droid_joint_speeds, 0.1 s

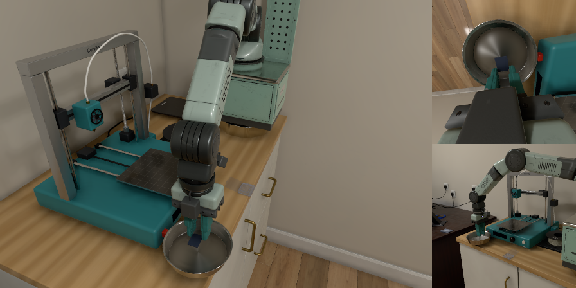R joints -14 70 -6 61 8 50 5, 613 89 61, -1 1 -100, 3 -100 -1, 23. Camera 1026 289 558, -79 -32 -52, -38 92 2

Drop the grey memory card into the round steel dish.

[0.02, 0.21, 0.00, -0.26, 0.00, 0.05, 0.01, 0.78]
